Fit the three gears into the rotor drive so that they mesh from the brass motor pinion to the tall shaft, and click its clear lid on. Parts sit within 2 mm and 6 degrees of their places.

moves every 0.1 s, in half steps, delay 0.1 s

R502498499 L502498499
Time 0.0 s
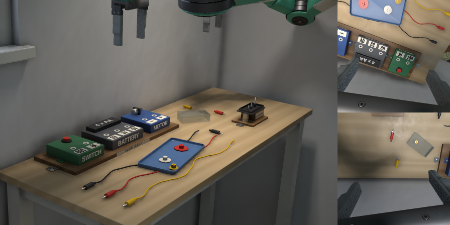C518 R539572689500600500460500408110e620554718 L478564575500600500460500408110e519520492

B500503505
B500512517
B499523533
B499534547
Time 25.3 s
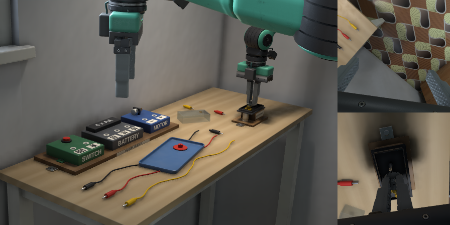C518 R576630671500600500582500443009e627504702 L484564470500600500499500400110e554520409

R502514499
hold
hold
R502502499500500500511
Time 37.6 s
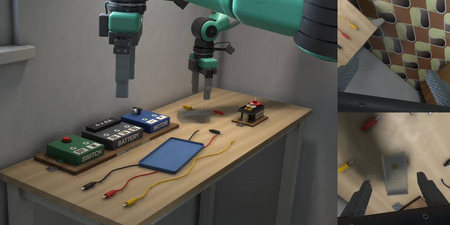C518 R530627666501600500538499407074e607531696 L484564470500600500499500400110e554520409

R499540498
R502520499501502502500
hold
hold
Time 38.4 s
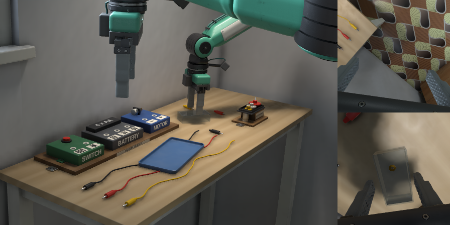C518 R527638664500600500535500406064e604538693 L484564470500600500499500400110e554520409

R502516499
R503504501
hold
R502498499500500500460
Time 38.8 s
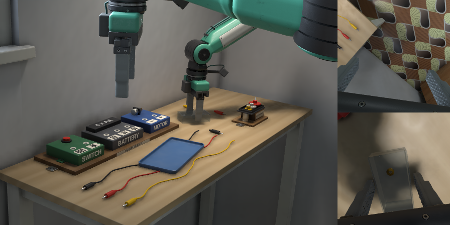C518 R527642664500600500535500406064e603539693 L484564470500600500499500400110e554520409

R502498499500500500460
R502498499500500500460
R502498499500500500490
R502498499500500500490
R502498499500500500490
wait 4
R502476499
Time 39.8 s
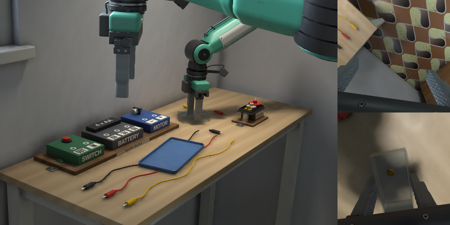C518 R527642664500600500535500406052e603539693 L484564470500600500499500400110e554520409

R502450499
R506426501500494500500
R512412500500488500500
R530414503500482500500
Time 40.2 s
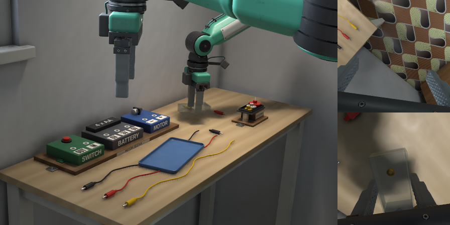C518 R528630664500600500538500407052e607531696 L484564470500600500499500400110e554520409

R548428505500478500500
R570450510500474500500
R587474511500472500500
R597488512499472498500
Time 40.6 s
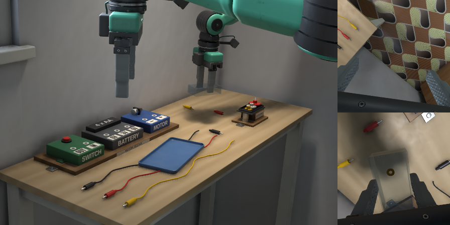C518 R537617666499600500551500414052e615521700 L484564470500600500499500400110e554520409

R598494514499472498500
R601498515500472500500
R600500513500472500500
R590508512500472500500
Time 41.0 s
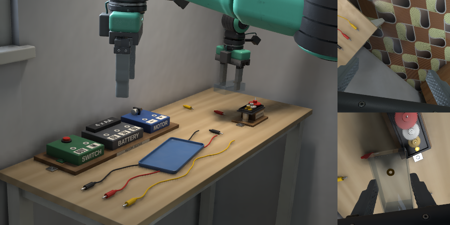C518 R561616669499600500570500428052e628501702 L484564470500600500499500400110e554520409

R575516510500474500500
R551528506499480498500
R531538504501486497500
R513540501502492499500
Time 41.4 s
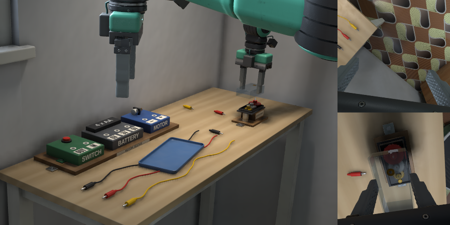C518 R575621671500600499581500441052e630498702 L484564470500600500499500400110e554520409

R504530500
R502516499
hold
hold
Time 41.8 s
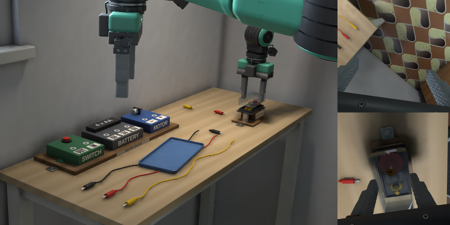C518 R576627671500600500582500443052e628501702 L484564470500600500499500400110e554520409

hold
R502504499
R502512499
R501516497
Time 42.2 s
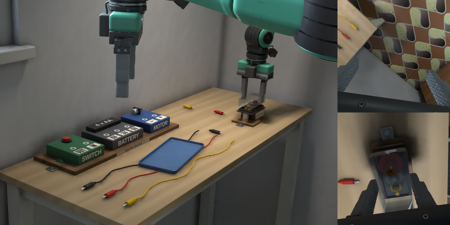C518 R576628671500600500582500443052e628502702 L484564470500600500499500400110e554520409

R501514497
R502508499
hold
hold
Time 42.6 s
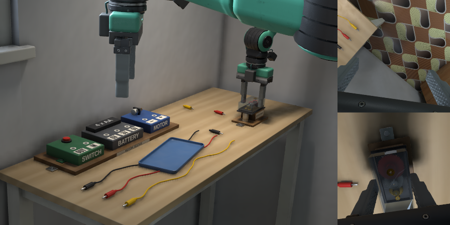C518 R576631671500600500582500443052e627504702 L484564470500600500499500400110e554520409

hold
R502506499
R502516499
R503522498
R503530498
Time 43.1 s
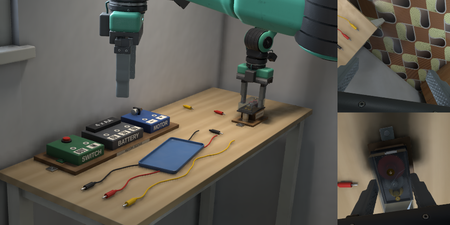C518 R576631671500600500582500443052e627505702 L485564470500600500499500400110e554520409

R501530497
hold
R502526499498500501500
hold
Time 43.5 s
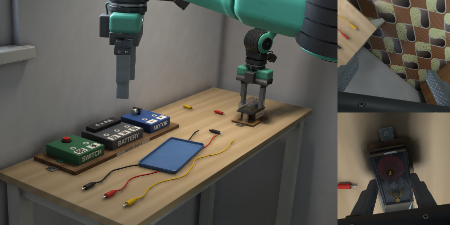C518 R576632671501600501582500443052e627506702 L484564469500600500499500400110e553520409

hold
R502514499
R502506499
R501498497
R501492497
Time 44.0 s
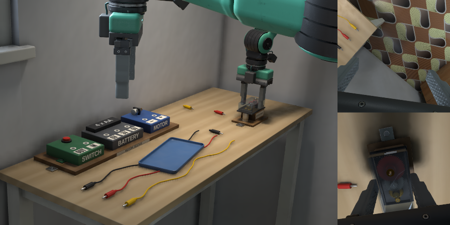C518 R576632671500600500582500443052e627505702 L484564470500600500499500400110e554520409

R501490497
hold
hold
hold
R501490497498500501523
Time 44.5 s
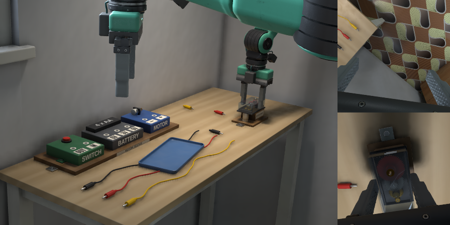C518 R576632671500600500582500443052e627505702 L484564470500600500499500400110e554520409

hold
hold
hold
R504488500
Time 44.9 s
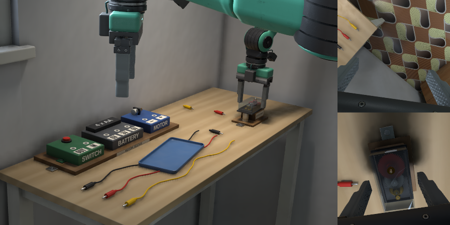C518 R575631671500600500582500443075e627504702 L484564470500600500499500400110e554520409

R504466500
R505442497
R506428491e524452497
R515420479e532448494
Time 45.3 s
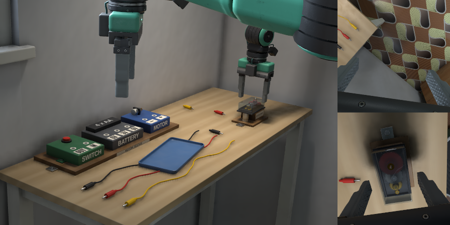C518 R576622671500600500582500443075e631495702 L484564470500600500499500400110e554520409

R527420464
R537426453
R540432451
R535444457
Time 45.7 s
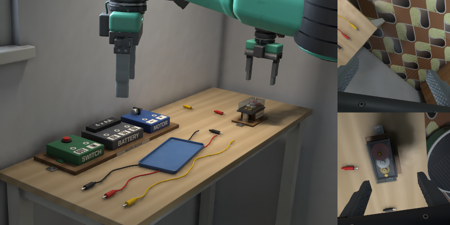C518 R582606663500600500582500443075e638483699 L484564470500600500499500400110e554520409

R525460468
R516478480
hold
R502498499
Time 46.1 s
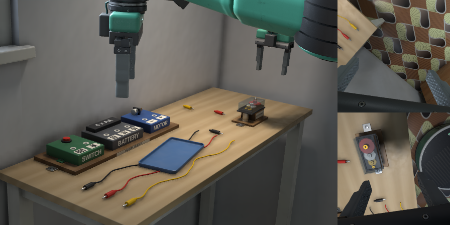C518 R586598657500600500582500443075e640478698 L484564470500600500499500400110e554520409

hold
hold
hold
hold
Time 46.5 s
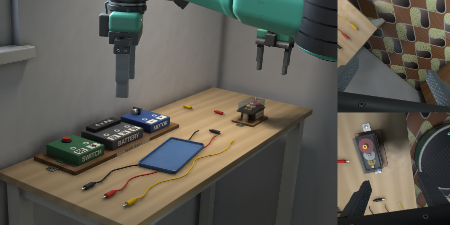C518 R586598657500600500582500443075e640478698 L484564470500600500499500400110e554520409

hold
hold
hold
hold
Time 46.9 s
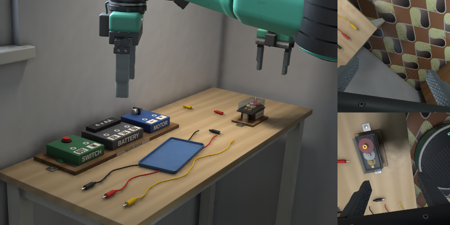C518 R586598657500600500582500443075e640478698 L484564470500600500499500400110e554520409

hold
hold
hold
hold
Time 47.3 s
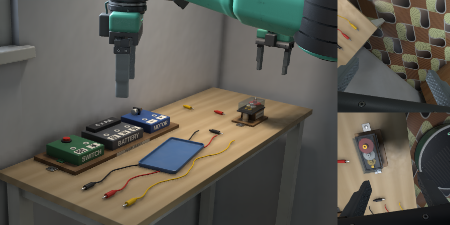C518 R586598657500600500582500443075e640478698 L484564470500600500499500400110e554520409

done
